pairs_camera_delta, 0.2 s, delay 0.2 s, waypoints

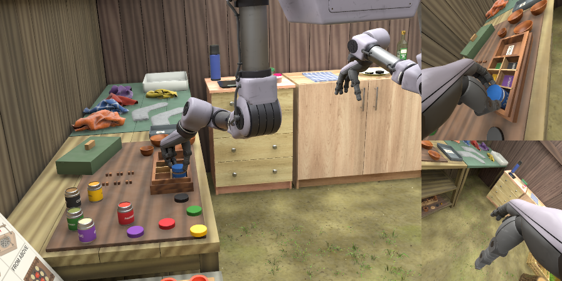R 496 -166 1567, 5 95 31, -32 -28 90, 96, tips 15 -12 123, 26 105 124, 5 106 125, -16 106 122, -40 102 103. L -103 80 1410, 5 95 31, 77 17 -62, 36, tips 15 -21 124, 23 -72 125, 5 -72 125, -12 -43 56, -28 -40 51. Base. Camera 600, -5 -95 -31

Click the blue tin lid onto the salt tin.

R: position x=+0 y=+0 z=+0 rotation rx=+0.1 ry=+0.7 rz=+0.3 thumb thumb_x=+0 thumb_y=+0 thumb_z=+0 | L: position x=+4 y=+13 z=+0 rotation rx=+0.1 ry=+0.0 rz=-0.4 grip=-14 thumb thumb_x=+5 thumb_y=-42 thumb_z=-17 index index_x=-2 index_y=+21 index_z=-7 middle middle_x=+0 middle_y=+22 middle_z=-9 ring ring_x=+0 ring_y=+0 ring_z=+0 little little_x=+0 little_y=+0 little_z=+0 | base forward=+0 left=+0 turn_left=+0.0
